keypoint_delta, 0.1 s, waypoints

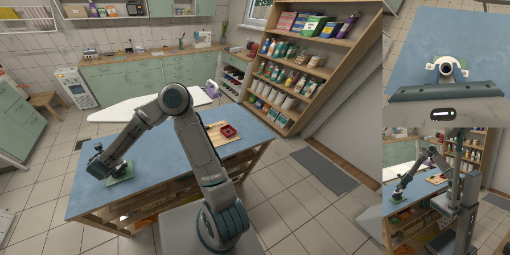R -403 584 340, -40 76 51, 79 -1 62, 30. Base. Head -18 44. Camera 708, 0 70 72, 100 0 0

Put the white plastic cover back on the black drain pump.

R496504506522500517475501480 B500500500
